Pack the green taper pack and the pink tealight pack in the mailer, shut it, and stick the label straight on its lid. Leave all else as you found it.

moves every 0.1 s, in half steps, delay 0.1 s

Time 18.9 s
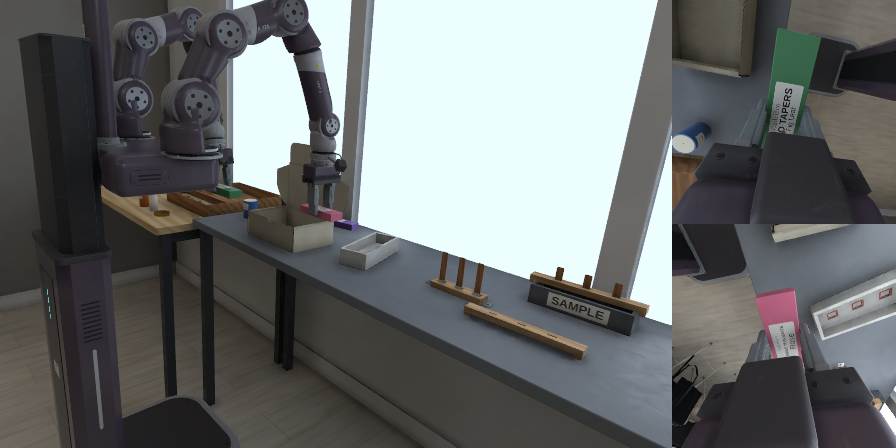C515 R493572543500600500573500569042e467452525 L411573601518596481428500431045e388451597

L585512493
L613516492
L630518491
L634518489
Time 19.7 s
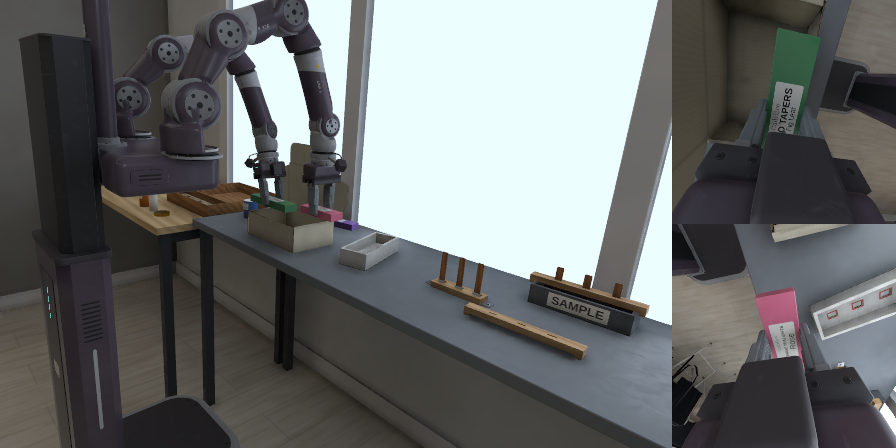C515 R493572543500600500573500569042e467452525 L457580598517597481427499431045e415464593

L533502497
hold
hold
L497496501
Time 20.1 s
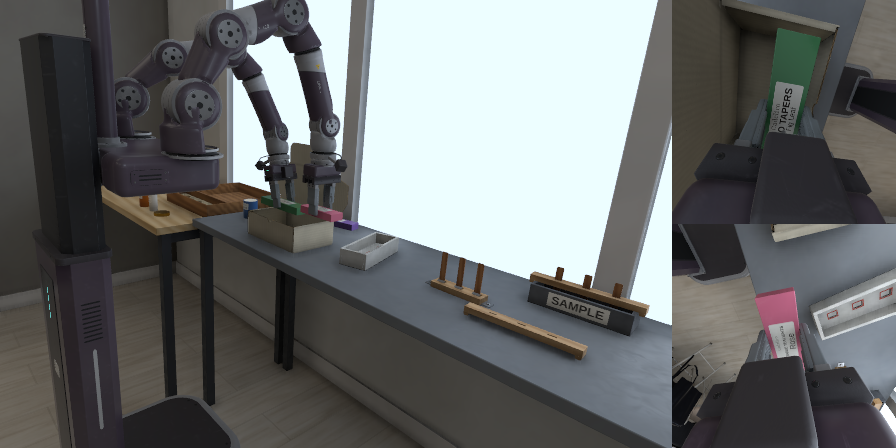C515 R493572543500600500573500569042e467452525 L463581598518597481427500431045e419468592

L501498503
L511510509
L518526512
L517556511
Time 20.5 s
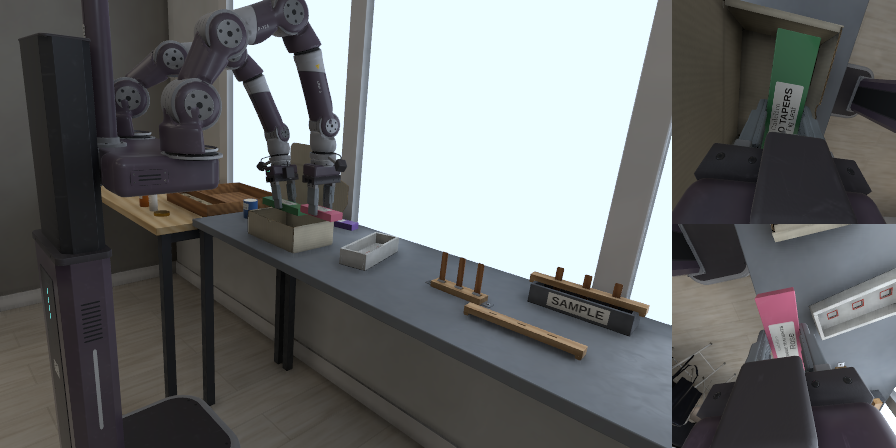C515 R493572543500600500573500569042e467452525 L465583599517597481427500431045e419469592

L507580507
L501586503
L497574501
L497554498
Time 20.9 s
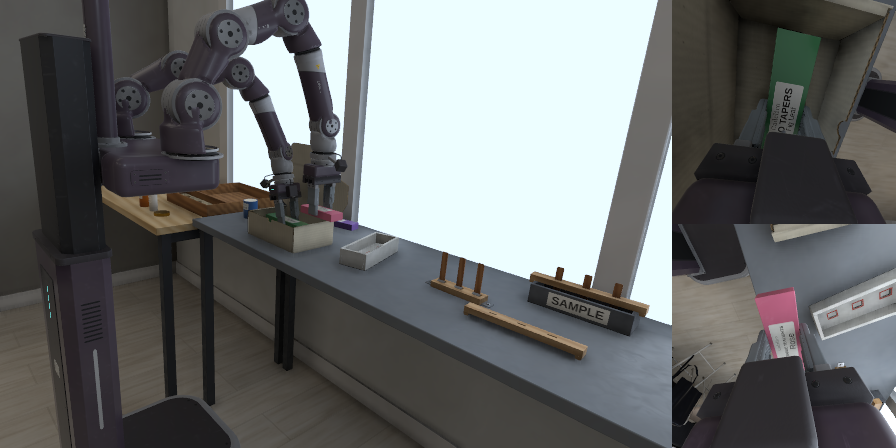C515 R493572543500600500573500569042e467452525 L467599600517597481427499431045e424482595

L496536500
L496522500
L498516499501500498520
L498508499
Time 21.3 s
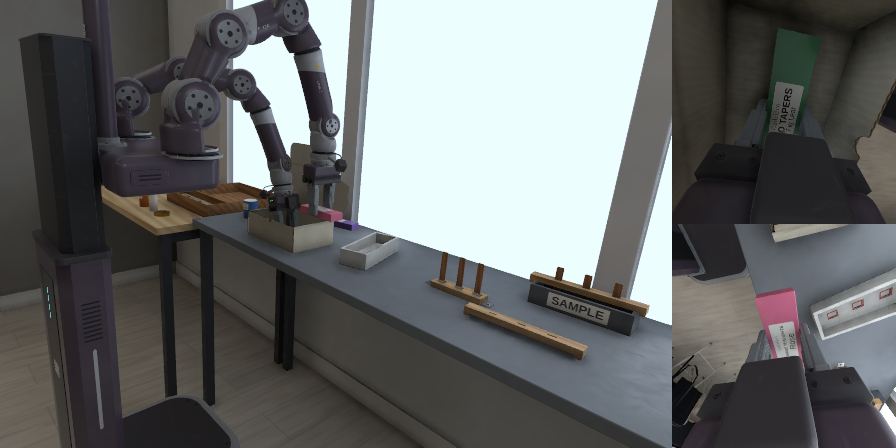C515 R493572543500600500573500569042e467452525 L467606600518597481427500431046e425490596

hold
hold
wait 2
R488500518 L497474501
R476504541 L494446501
